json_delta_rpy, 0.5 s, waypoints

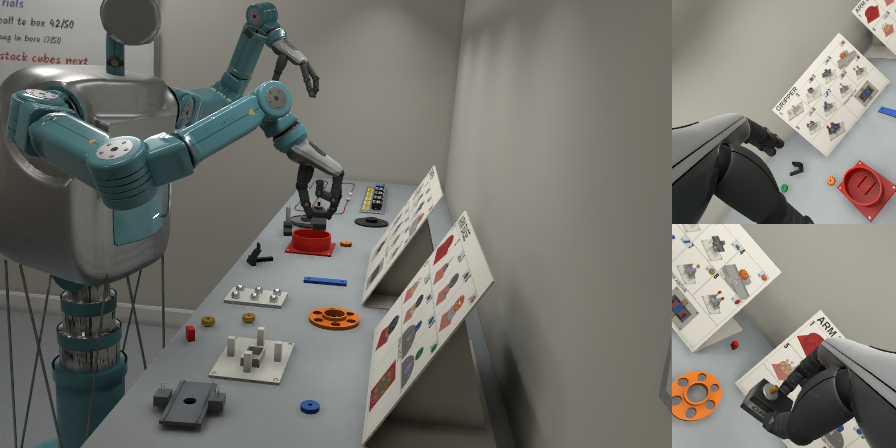R 590 -123 248, 0 0 -100, 94 35 0, 9, tips 14 30 124, 15 64 125, 7 45 63. L 312 481 430, -1 0 -100, -100 0 1, 96, tips 15 12 123, 21 -106 124, 4 -106 125. Base. Camera 931 -1287 533, -25 94 -24, 96 27 7

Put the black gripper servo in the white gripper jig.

{"right": {"position": {"x": -0.8, "y": 0.3, "z": 0.8}, "rotation": {"roll": -0.1, "pitch": 0.0, "yaw": 0.0}, "grip": 0.00, "thumb": {"thumb_x": 1.2, "thumb_y": 17.0, "thumb_z": -5.0}, "index": {"index_x": 3.2, "index_y": -17.2, "index_z": -5.2}, "middle": {"middle_x": 0.0, "middle_y": -0.4, "middle_z": 0.3}}, "left": {"position": {"x": -1.0, "y": 0.1, "z": 0.5}, "rotation": {"roll": 0.0, "pitch": -0.2, "yaw": 0.0}}, "base": {"forward": -24.7, "left": -56.5, "turn_left": -10.0}}
